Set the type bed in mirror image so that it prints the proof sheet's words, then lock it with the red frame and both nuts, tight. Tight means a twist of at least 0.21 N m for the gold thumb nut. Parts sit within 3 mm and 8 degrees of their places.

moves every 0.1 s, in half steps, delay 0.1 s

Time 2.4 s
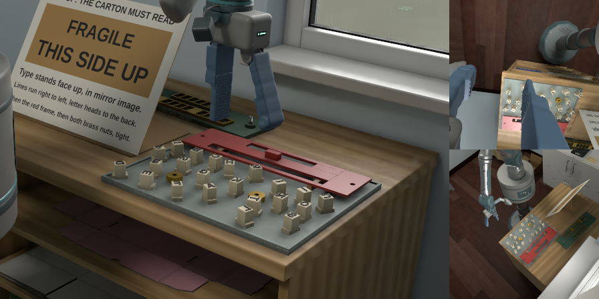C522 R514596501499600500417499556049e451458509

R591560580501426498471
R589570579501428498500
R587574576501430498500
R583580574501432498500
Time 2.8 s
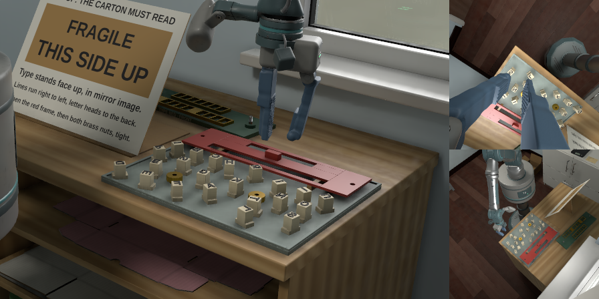C522 R531609514498600500401498515026e467473517

R580584571501434498500
R575586567502438496500
R572584560502444496500
R554566546502456496500
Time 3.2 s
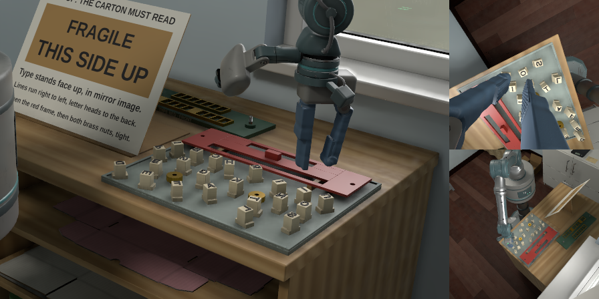C522 R548628529498600500405498468026e480493524

R535546533499470497500
R517520516500486496500
hold
R498496499501500498500
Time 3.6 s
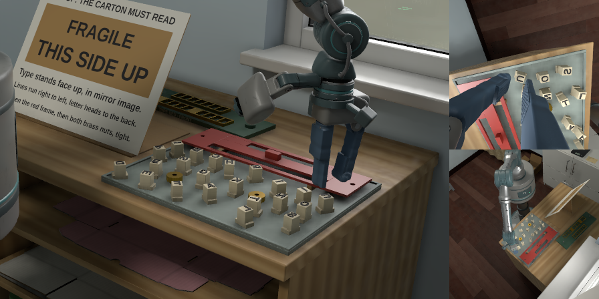C522 R552633532499600500409499459026e484500527

hold
hold
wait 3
R496494500
hold
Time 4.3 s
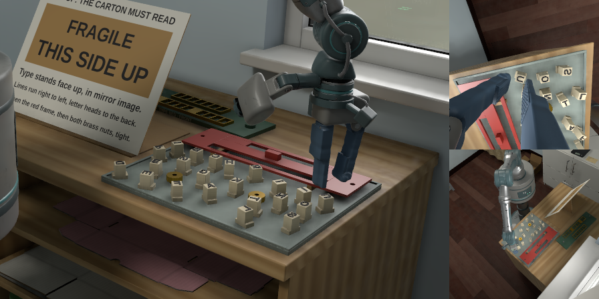C522 R551633532499600500409499459026e484500527

hold
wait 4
R495500496
R494506493500502500500
R494520493
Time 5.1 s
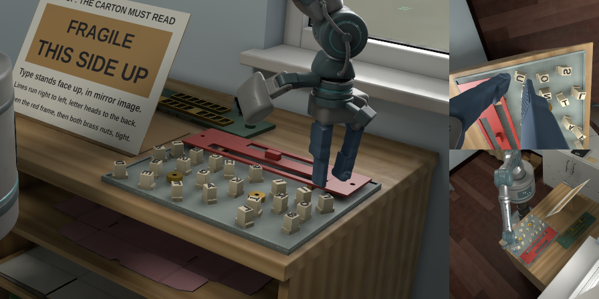C522 R551633531499600500409499460026e484500527

R496532498
R497540501
R499538502
R499528502
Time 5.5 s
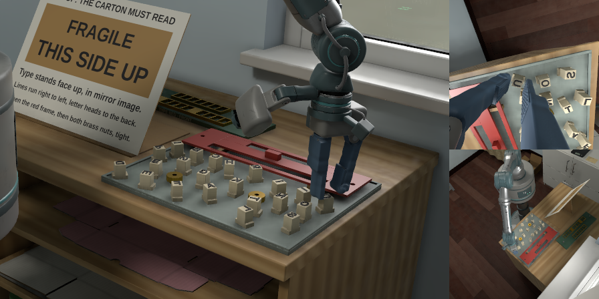C522 R551641531499600500408499460026e486506527

R499514502
R497504501
hold
hold
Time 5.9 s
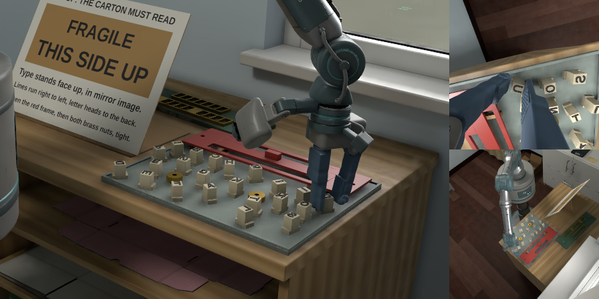C522 R551643531499600500408499460026e487508527

hold
R498496499500500500488
hold
hold
hold
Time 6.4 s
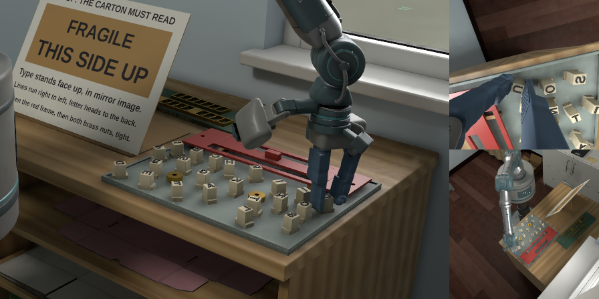C522 R551643531499600500408499460019e487508527

hold
hold
R497490501
R497478501
R497464501
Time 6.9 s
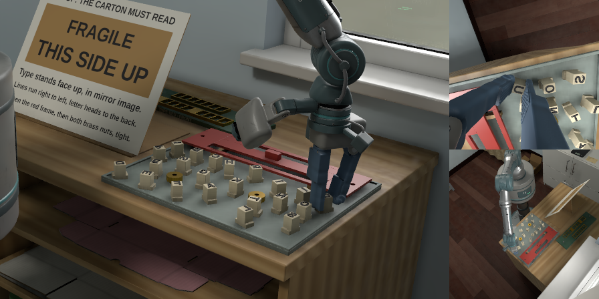C522 R551642531499600500408499460019e486507527

R497452501
R495450511500506500500
R491454531500516500500
R484466565500532500500
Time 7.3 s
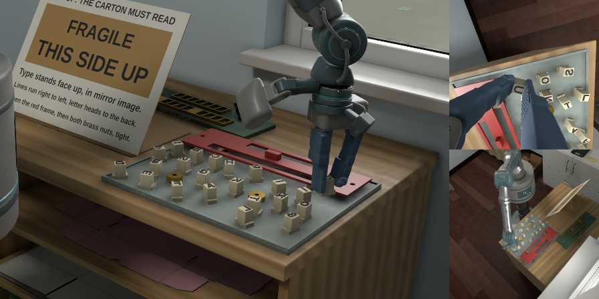C522 R551632535499600500406499467019e484500528

R477480601500550500500
R470492625500562500500
R467496637501568498500
R467496638503570499500
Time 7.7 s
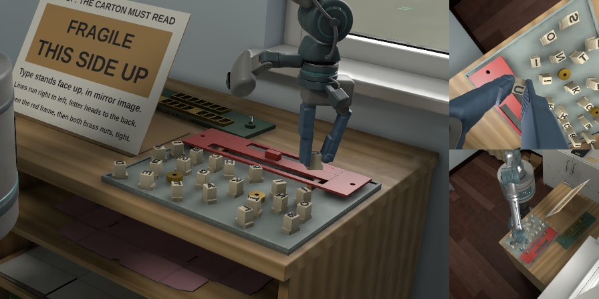C522 R546631556499600499400499504019e481498541

R465496638503572499500
R463496637503572499500
R460498638503574499500
R455498635503574499500
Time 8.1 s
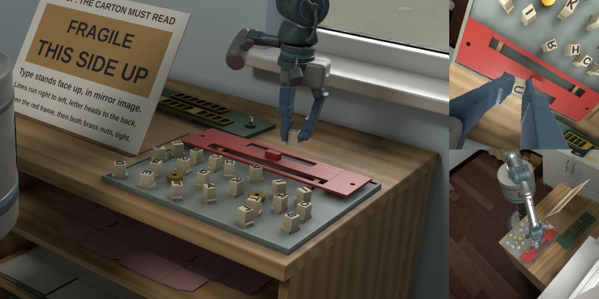C522 R539631587499600499418500558019e476500557

R449496633503574499500
R444496630503574499500
R436496629503574499500
R427498623503572499500
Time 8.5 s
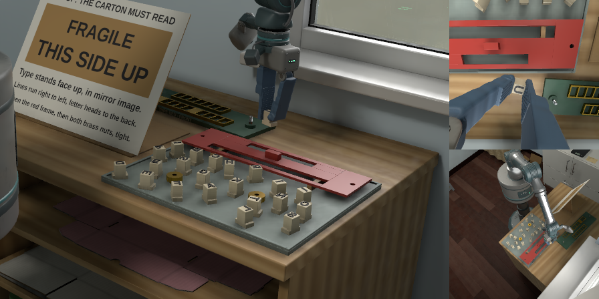C522 R529631610500600500452500588019e469502571

R419496617503570499500
R411498611502568501500
R404498606502564501500
R400498600502562501500
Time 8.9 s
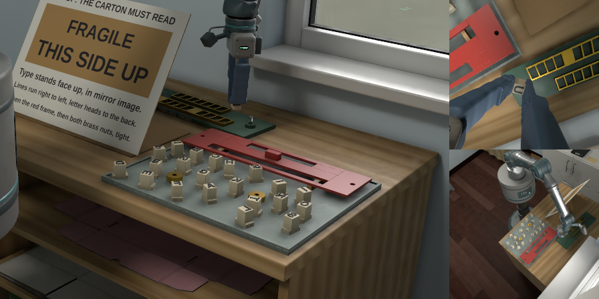C522 R512631633500600500497500600019e459503584

R396496596503560499500
R393496592503558499500
R390496589500554500500
R392498585502550501500
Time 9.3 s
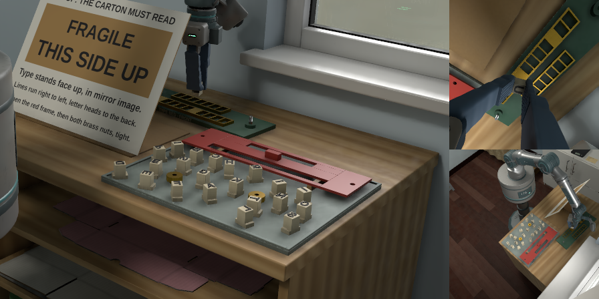C522 R491631653500600500537500593019e447503595

R394500584502548501500
R410506574502542501500
R434512554500530500500
R463520529502518501500
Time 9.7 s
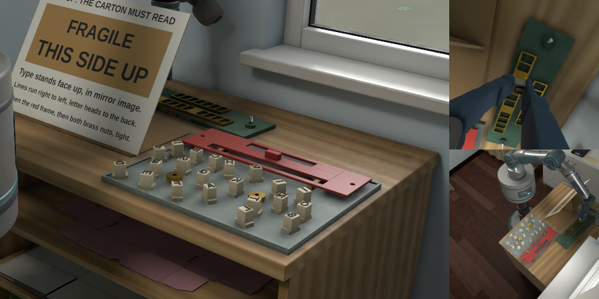C522 R473632668501600500562500578019e437507603

R484522511502508501500
R496520498
R499514497
hold
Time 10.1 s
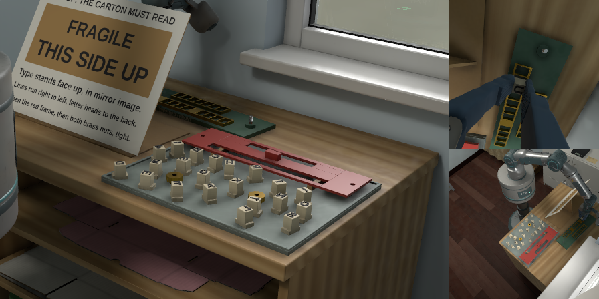C522 R471637670500600500565500576019e436510605

R499500497
hold
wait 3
R502498495
hold
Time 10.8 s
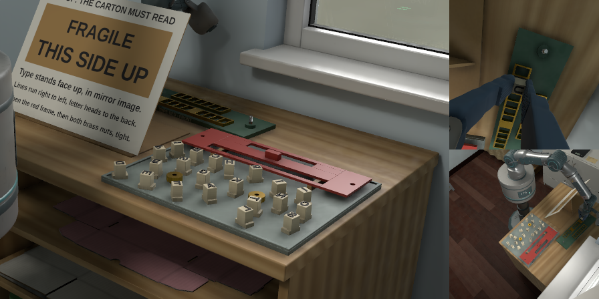C522 R472637669500600500565500576019e436510605

hold
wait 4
R500500496500502500500
R498506495
R498516495500502500500
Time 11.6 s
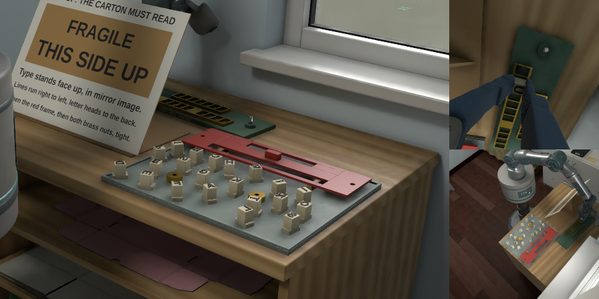C522 R472638669500600500566500575019e436511605

R499520497
R499518497
R501510498
hold
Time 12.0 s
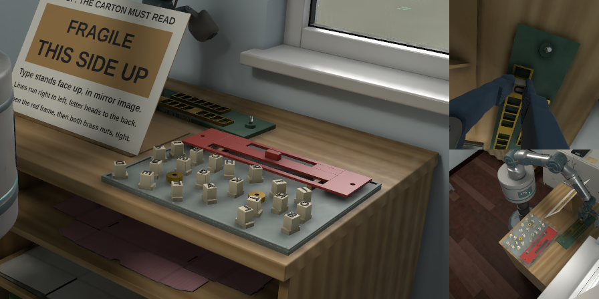C522 R472642669500600500566500575019e437514606

hold
R499498497
hold
hold
R499498497500500500510
R499498497500500500506
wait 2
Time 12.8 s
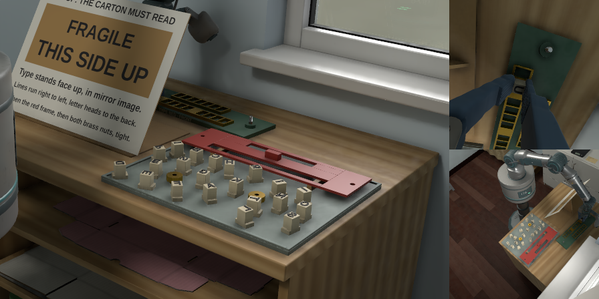C522 R472642669500600500566500575029e437514606

R499492497
R501482498
R501472498
R501464498
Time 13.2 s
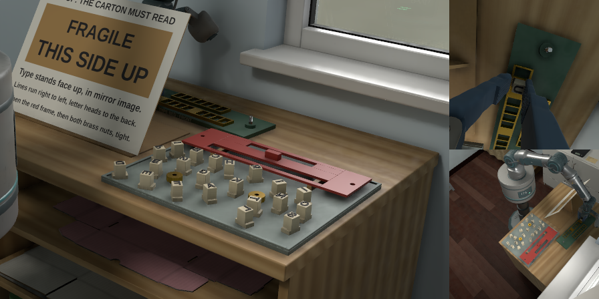C522 R472641669500600500566500575025e437512606

R509462489500496500500
R522464475500488500500
R547474449500474500500
R575484426500458500500
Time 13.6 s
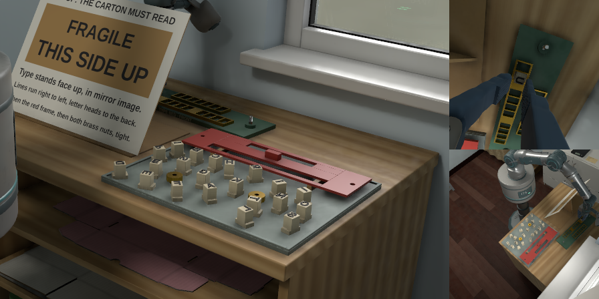C522 R476634665500600500559500581025e439506602

R598494408500444500500
R607496403500438500500
R609498402500434500500
R607496403500432500500
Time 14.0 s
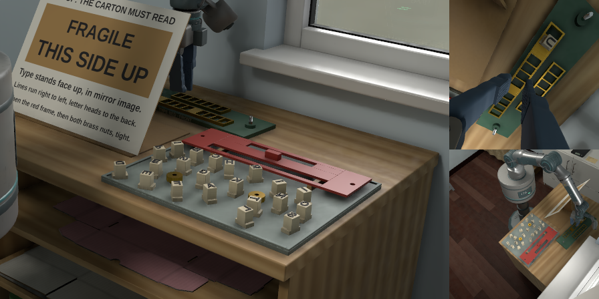C522 R494633649500600501527499596025e451503592

R608496401500428500500
R605496398498426499500
R601498392498420499500
R594498387498416499500
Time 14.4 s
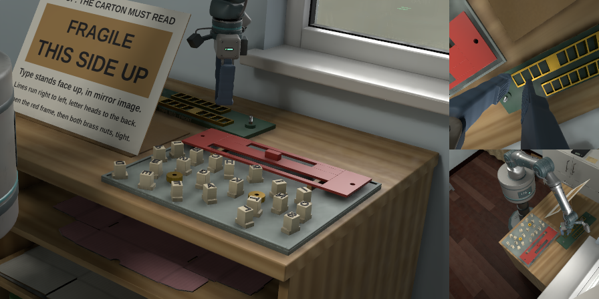C522 R518633627500600501470499595025e463504581

R584498382500412500500
R572498374498406499500
R546498367498398499500
R516496361498392499500
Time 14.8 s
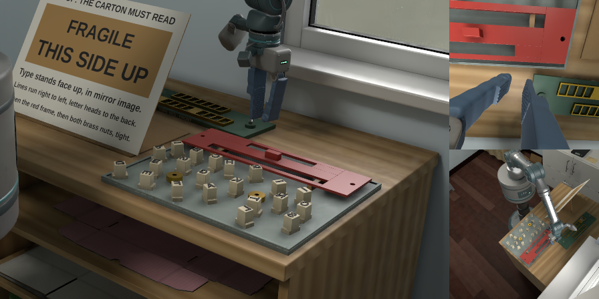C522 R532633602499600501418499557025e472502567

R471496373498394499500
R423498398498404499500
R383498434497422501500
R362498467497440501500
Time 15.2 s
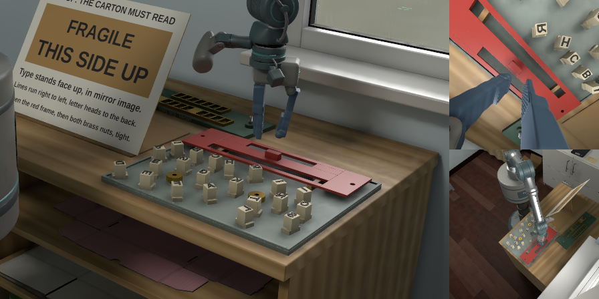C522 R524633582500600501400500500025e470490557

R354498494497456501500
R355502510497464501500
R374506516499472502500
R407514513499480502500
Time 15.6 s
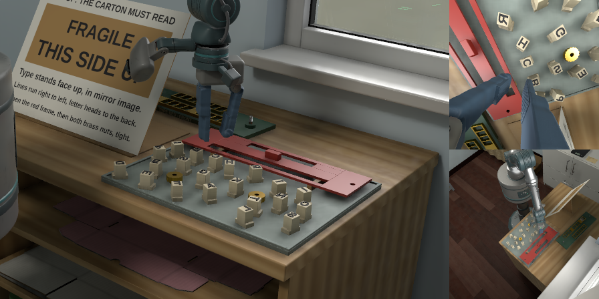C522 R496634580501600500405500469025e461481562

R442514507499488502500
R474508504
hold
hold
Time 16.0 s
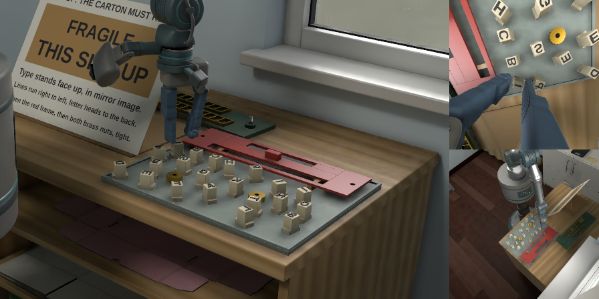C522 R486636582500600500407500462025e459481565

hold
hold
hold
R497498501
hold
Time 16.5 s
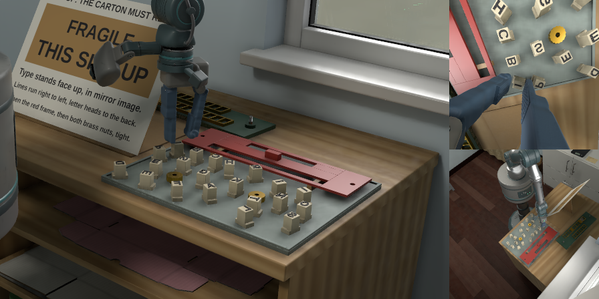C522 R486636582500600500407500463025e460481565

R496498500
hold
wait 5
R499502497
R501510494
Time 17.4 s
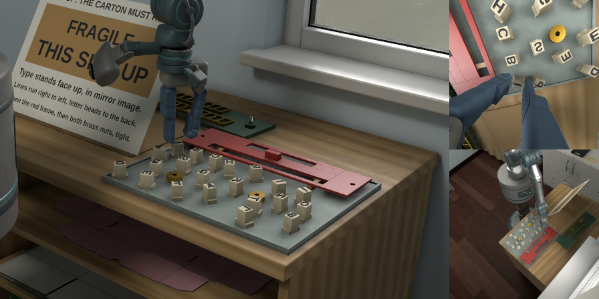C522 R486636582500600500407500463025e460481565

R501520494
R499528497
R500524500
R500514500
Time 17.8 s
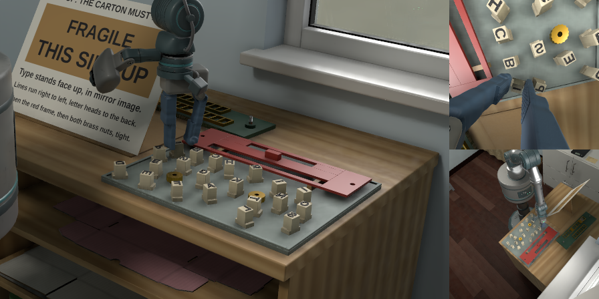C522 R486641581499600500407499463025e462485566

R500504500
hold
hold
hold
R498498499500500500489
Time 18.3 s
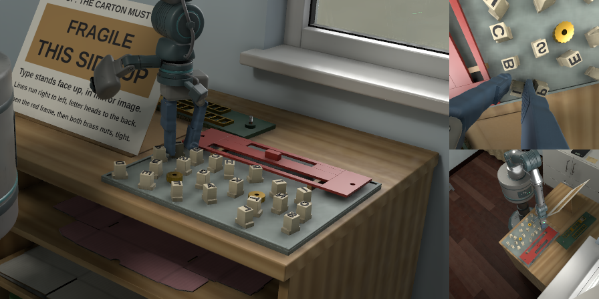C522 R486642582500600500407499463025e462486567

hold
hold
hold
hold
hold
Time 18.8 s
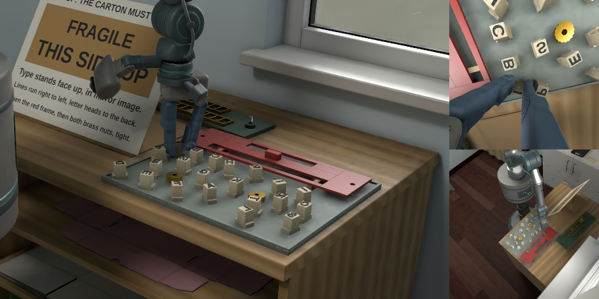C522 R486642581500600500407499463019e463486567

R498490499
R498480499
R498466499
R499454497
R511452496500504500500
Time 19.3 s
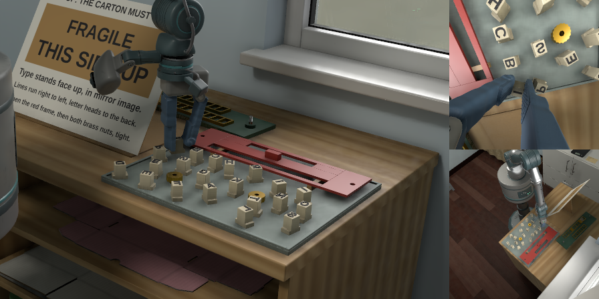C522 R486637582500600500407500463019e460482565

R529458493500510500500
R563470491500520500500
R598482487500532500500
R625492486500542500500
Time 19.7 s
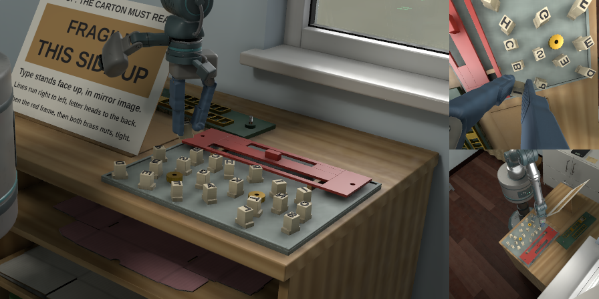C522 R495630580499600500404499472019e462480560

R637496491500550500500
R636496510499560497500
R628496537499574497500
R602498572500588496500
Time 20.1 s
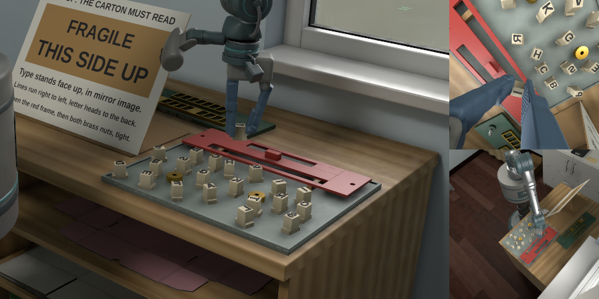C522 R522630580498600500400498509019e471491557

R564498607502600496500
R518496631500604496500
R477496639502602496500
R447496634502598496500
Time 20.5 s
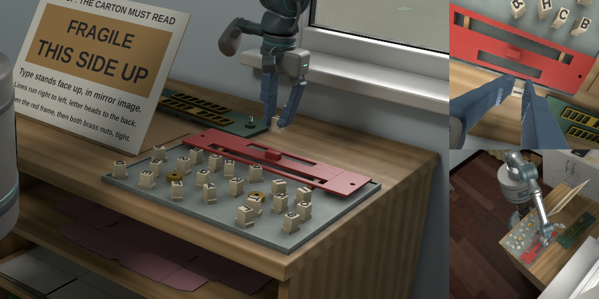C522 R533630605499600499436500577019e471502568

R428498626503592497500
R416496618503588499500
R406498611503586499500
R399498604503584499500
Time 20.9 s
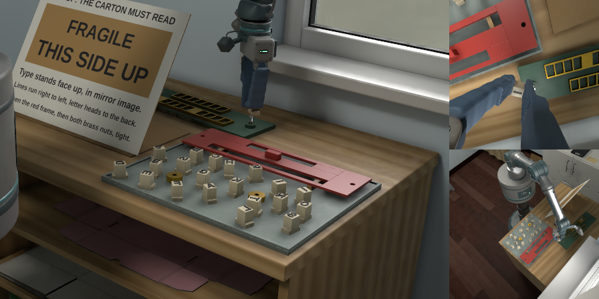C522 R517630629500600500494500600019e462503582

R393498597503582499500
R393498592502578501500
R394500586500574500500
R406506572500562500500
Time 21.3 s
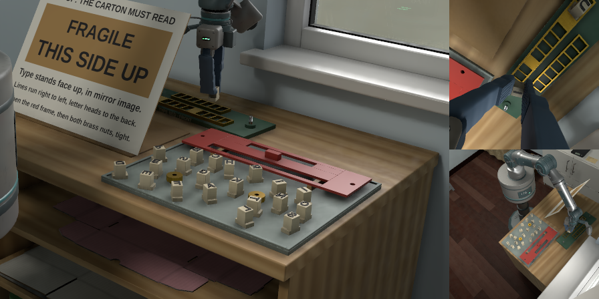C522 R499630646500600500542500591019e450503593

R429512551502546501500
R459520528502528501500
R485530509
R497530501
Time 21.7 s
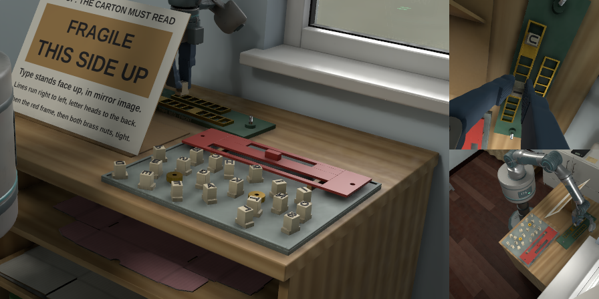C522 R487635656500600500566500575019e445506598

R499522497
R499510497
hold
hold
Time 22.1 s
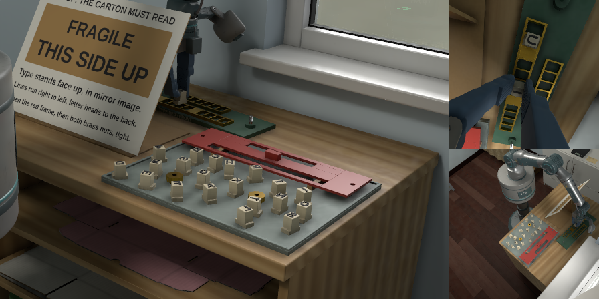C522 R487639656500600500566500575019e446508599

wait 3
R500494496
hold
hold
R500498496
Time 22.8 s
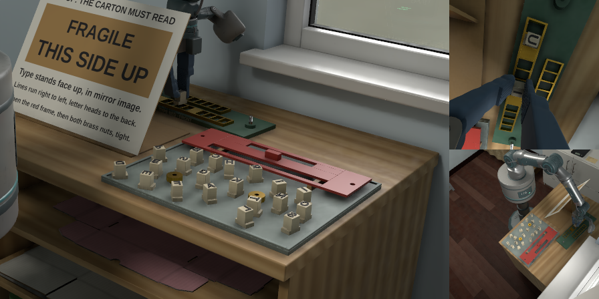C522 R487638656500600500566500575019e446508598

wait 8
R499500497
R500502500
R500508500
R499512497
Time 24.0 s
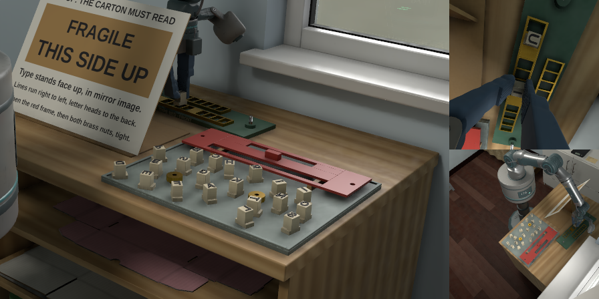C522 R487639656500600500566500575019e446509599

R499512497
R499508497
hold
hold
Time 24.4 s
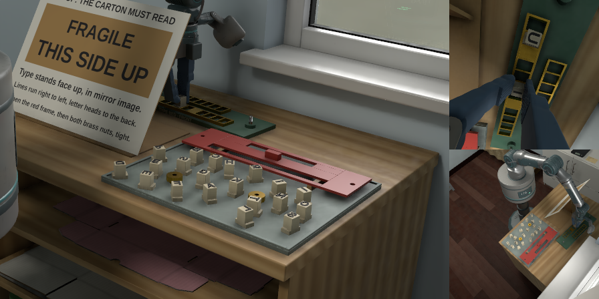C522 R487642656500600500566500575019e446511599

hold
hold
R499498497500500500510
R499498497500500500506
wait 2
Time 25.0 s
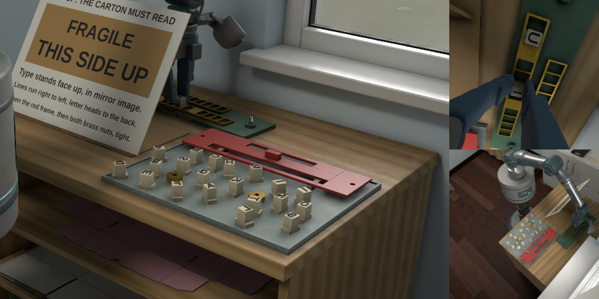C522 R487642656500600500566500575025e446511599

R501484498
R501462498
R510448491
R525454478500504500500
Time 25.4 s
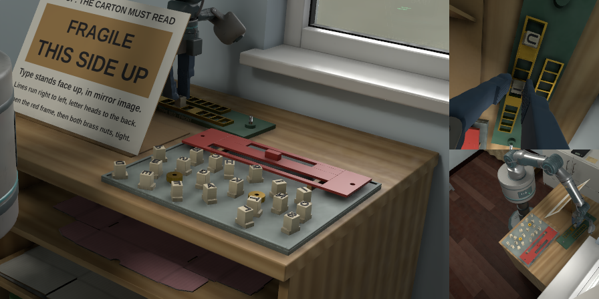C522 R488635656501600500566499575025e446507598

R548472456500512500500
R576486433500520500500
R592494412500524500500
R596496398500526500500
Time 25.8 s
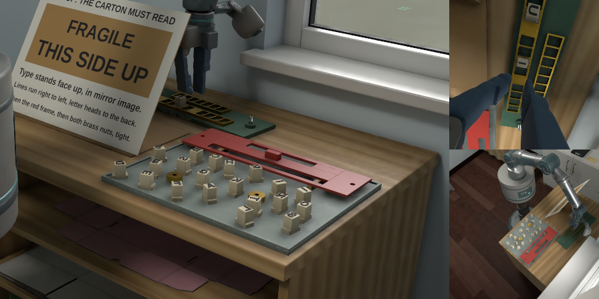C522 R503633642500600500576500565025e453504591

R587496388500528500500
R575496380500530500500
R557496372500530500500
R534498366500528500500
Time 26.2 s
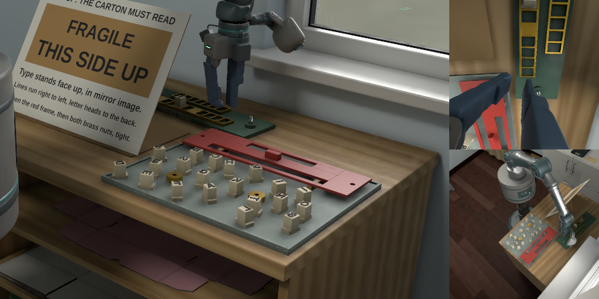C522 R517633618500600501587500549025e463500578

R507498361498526499500
R481498362498524499500
R455498370498522499500
R434498378498518499500
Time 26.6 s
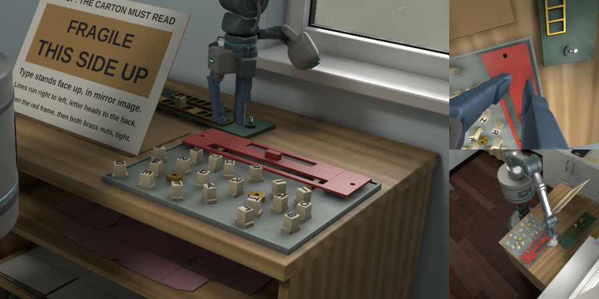C522 R512633591501600501594499533025e466490565

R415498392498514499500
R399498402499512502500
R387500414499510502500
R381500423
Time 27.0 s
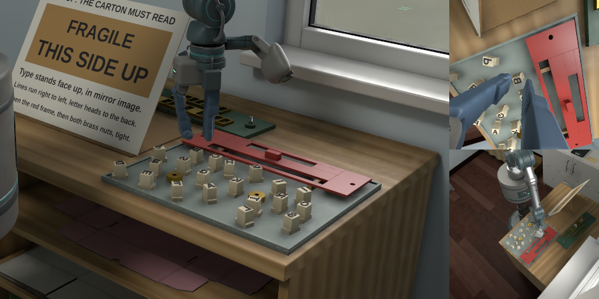C522 R495633574501600501597499526025e463479557

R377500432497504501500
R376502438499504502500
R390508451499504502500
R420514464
